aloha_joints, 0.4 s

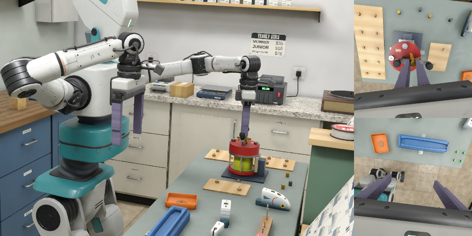R joints -23 109 54 118 120 -106 45, 320 -340 271, 0 0 -100, 0 -100 0, 128. L joints 103 34 -92 74 -81 97 -124, 550 217 178, 0 0 -100, 26 -97 0, 17. Torso joints 370. Base. Camera 877 -1584 654, -31 92 -23, 94 33 5
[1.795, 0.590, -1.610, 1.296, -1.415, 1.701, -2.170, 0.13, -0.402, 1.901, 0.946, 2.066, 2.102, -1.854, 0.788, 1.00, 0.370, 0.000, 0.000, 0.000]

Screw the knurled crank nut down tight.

[1.776, 0.591, -1.579, 1.296, -1.434, 1.717, -2.679, 0.25, -0.402, 1.901, 0.946, 2.065, 2.102, -1.854, 0.788, 1.00, 0.370, 0.000, 0.000, 0.000]
